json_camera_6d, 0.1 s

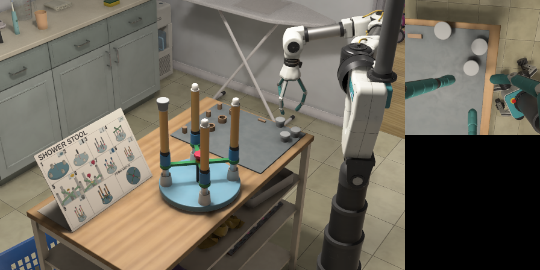R 355 -112 2427, 0 85 53, 45 47 -76, 64, tips 0 -38 200, 34 19 199, -33 19 200. Base. Camera 1383, 0 -84 -54
{"arm": {"position": [0.355, -0.112, 2.427], "rotation": [0.894, -0.238, 0.380, 0.448, 0.473, -0.759], "gripper": 0.064, "thumb": [0.000, -0.038, 0.200], "index": [0.034, 0.019, 0.199], "middle": [-0.033, 0.019, 0.200]}, "base": [0.000, 0.000, 0.000]}

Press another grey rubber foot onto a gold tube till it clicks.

{"arm": {"position": [0.361, -0.060, 2.468], "rotation": [0.894, -0.238, 0.379, 0.448, 0.477, -0.756], "gripper": 0.064, "thumb": [0.000, -0.038, 0.200], "index": [0.033, 0.020, 0.199], "middle": [-0.033, 0.019, 0.200]}, "base": [0.000, 0.000, 0.000]}
